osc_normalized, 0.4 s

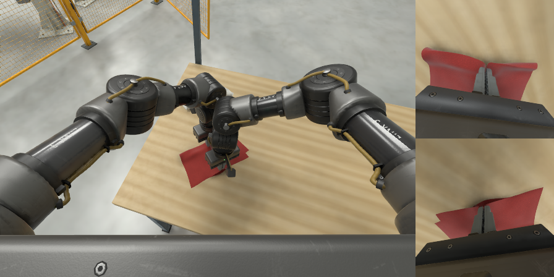R 439 -50 36, 0 0 -100, -46 89 0, 2. L 544 -7 35, 0 0 -100, 46 -89 0, 3. Base. Head 0 58. Camera 119 0 747, 53 0 -85, 0 -100 0

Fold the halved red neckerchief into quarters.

[-0.002, 0.004, 0.076, 0.000, 0.000, 0.000, 0.98, -0.001, 0.000, 0.076, 0.000, 0.000, 0.000, 0.91, 0.000, 0.000, 0.000, 0.000, 0.000]
